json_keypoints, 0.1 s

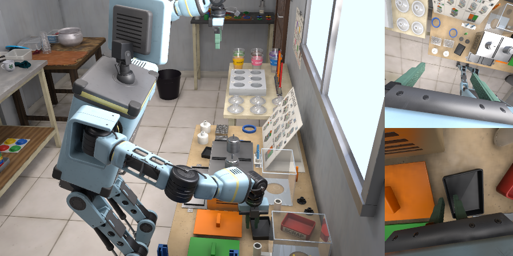R 599 -191 28, -1 0 -100, 99 13 -1, 22. L 420 442 566, 0 0 -100, 0 -100 0, 110. Base. Camera 545 -1314 1109, -13 86 -50, 99 13 -3
{"right": {"points": [599.4, -191.0, 148.0, 577.6, -194.1, 28.1, 619.4, -188.7, 27.8]}, "left": {"points": [420.1, 442.0, 685.8, 420.1, 376.9, 565.8, 419.8, 506.9, 565.7]}, "base": [0.0, 0.0, 0.000]}

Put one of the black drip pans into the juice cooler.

{"right": {"points": [599.1, -191.0, 142.0, 577.6, -194.1, 22.1, 619.4, -188.7, 21.8]}, "left": {"points": [419.5, 441.7, 686.4, 419.5, 376.6, 566.4, 419.3, 506.6, 566.4]}}
